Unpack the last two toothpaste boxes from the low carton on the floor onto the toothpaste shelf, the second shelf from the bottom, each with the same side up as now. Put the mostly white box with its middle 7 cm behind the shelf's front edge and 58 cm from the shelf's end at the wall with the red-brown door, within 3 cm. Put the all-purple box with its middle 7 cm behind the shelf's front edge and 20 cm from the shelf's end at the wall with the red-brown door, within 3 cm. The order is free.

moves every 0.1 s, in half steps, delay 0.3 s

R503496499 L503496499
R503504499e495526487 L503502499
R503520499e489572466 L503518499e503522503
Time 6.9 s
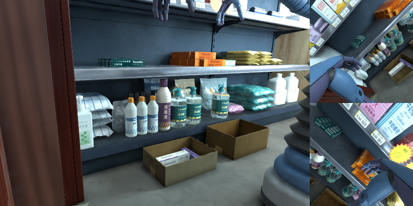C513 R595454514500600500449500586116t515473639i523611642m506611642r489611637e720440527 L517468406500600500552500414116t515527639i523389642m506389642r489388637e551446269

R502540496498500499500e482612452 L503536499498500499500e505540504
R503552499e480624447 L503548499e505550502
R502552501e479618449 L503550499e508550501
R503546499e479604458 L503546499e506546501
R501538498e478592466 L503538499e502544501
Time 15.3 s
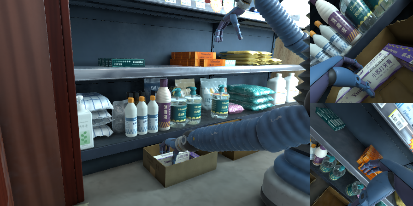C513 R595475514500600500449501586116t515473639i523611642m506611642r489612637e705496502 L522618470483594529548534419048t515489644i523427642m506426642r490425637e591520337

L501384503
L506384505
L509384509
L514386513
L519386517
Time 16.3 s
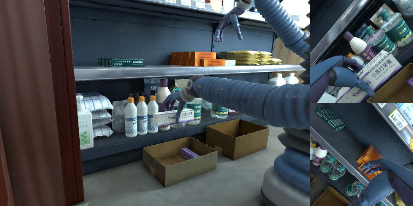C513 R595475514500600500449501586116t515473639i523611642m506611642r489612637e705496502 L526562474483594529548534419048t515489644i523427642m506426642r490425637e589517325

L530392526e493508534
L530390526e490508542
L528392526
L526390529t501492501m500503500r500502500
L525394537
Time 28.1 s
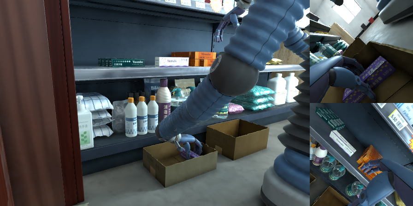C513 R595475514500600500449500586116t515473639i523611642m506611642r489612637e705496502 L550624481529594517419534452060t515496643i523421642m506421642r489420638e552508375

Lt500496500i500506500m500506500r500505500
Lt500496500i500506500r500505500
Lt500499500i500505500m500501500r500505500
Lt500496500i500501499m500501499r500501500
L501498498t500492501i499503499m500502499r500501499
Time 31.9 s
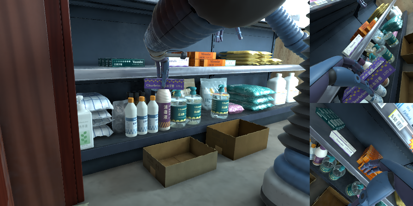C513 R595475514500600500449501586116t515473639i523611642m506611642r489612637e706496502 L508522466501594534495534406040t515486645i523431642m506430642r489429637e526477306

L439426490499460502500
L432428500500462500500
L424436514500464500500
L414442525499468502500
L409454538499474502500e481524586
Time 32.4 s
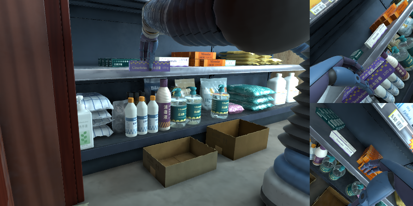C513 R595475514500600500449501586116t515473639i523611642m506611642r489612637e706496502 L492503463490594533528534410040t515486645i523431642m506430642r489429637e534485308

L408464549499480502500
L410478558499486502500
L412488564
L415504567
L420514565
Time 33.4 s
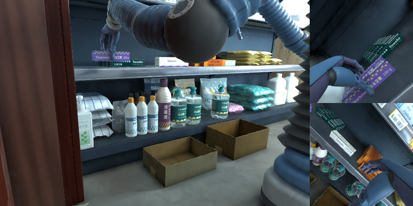C513 R595476514500600500449501586116t515473639i523611642m506611642r489612637e706496502 L448498488483594529547534419040t515486645i523431642m506430642r489429637e521487347

hold
hold
hold
hold
hold
hold
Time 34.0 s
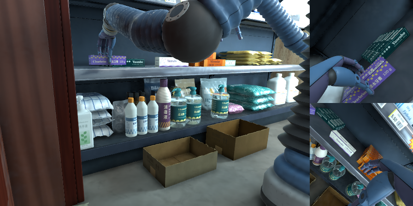C513 R595475514500600500449501586116t515473639i523611642m506611642r489612637e706496502 L445502491482594530547534419040t515486645i523431642m506430642r489429637e520487351

L503494499
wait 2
L503504499
L503512499
L502514501
L500506500t499494500i500505499m500503499r500501500
L501500498t500498500i500502500m500501500
Lt501500500i500499500m500499500r500499500
Lt500501500
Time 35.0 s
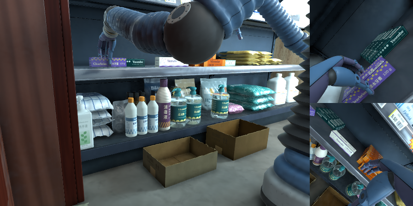C513 R595475514500600500449501586116t515473639i523611642m506611642r489612637e706496502 L445505492482594530547534419040t515486645i523431642m506430642r489429637e521488351

Li500499499r500499500
Lt500501500i500499500m500499500r500499500
Lt500502500i500497500m500497500r500497500
Lt500505500i500495500m500495500r500495500
Lt499505500i500497500r500497500
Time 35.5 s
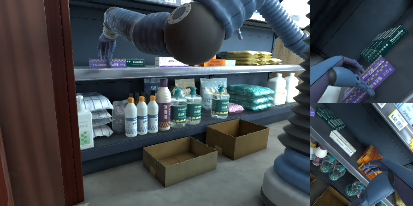C513 R595475514500600500449500586116t515473639i523611642m506611642r489612637e706496502 L445505491482594530547535419045t515488644i523428642m506429643r489427638e521488350

Lt500503500
L502494501t500502499i500499499m500499499r500499500
L503482499t500504499i500495500m500496500r500496500
L503466497t500505499m500495500r500495500
L508448493i500496500
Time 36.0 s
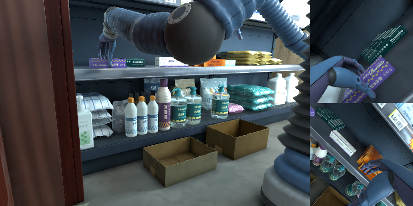C513 R595475514500600500449501586116t515473639i523611642m506611642r489612637e706496502 L445505491482594530547535419055t515494644i523424642m506424643r489423638e521488350

L516440489t500501500i500499500m500499500r500499500
L531448481t500503500i500497500m500497500r500497500
L547464473t500506499i500493500m500493500r500493500
L567478462t500509498i500491500m500490500r500490500
L584484454t500509499i500491500m500491500r500491500
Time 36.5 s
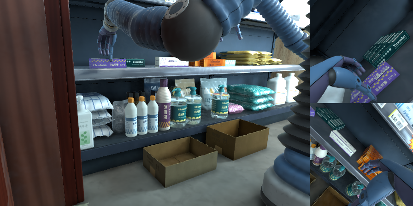C513 R595475514500600500449500586116t515473639i523611642m506611642r489612637e706496502 L447495490482594530547535419065t515498643i523419642m506419642r489418638e520486348

L592488451t500506499e540524445
L592488451e543524449
L587490453
L578490458498500499500
L558492469
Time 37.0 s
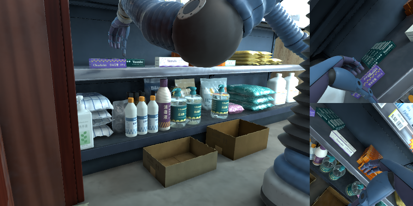C513 R595475514500600500449501586116t515473639i523611642m506611642r489612637e706496502 L467491479482594530547535419087t515510642i523407642m506407642r489407638e528491333

L539494480
L522496490
hold
hold
hold
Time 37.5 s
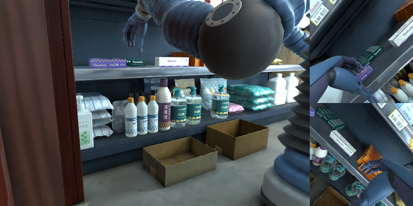C513 R595475514500600500449501586116t515473639i523611642m506611642r489612637e706496502 L482490470482594529547534419088t515510641i523407642m506407642r489406638e534493325

hold
hold
hold
L502496501
hold
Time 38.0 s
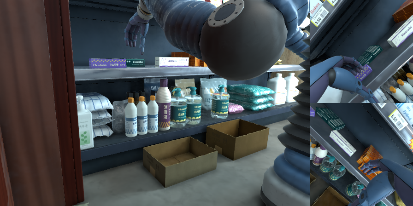C513 R595475514500600500449501586116t515473639i523611642m506611642r489612637e706496502 L483490470482594529547534419088t515510641i523407642m506407642r489406638e534493325

hold
hold
hold
hold
hold
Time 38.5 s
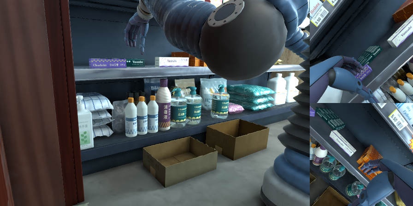C513 R595475514500600500449500586116t515473639i523611642m506611642r489612637e706496502 L483490470482594529547534419088t515510641i523407642m506407642r489406638e534493325

done
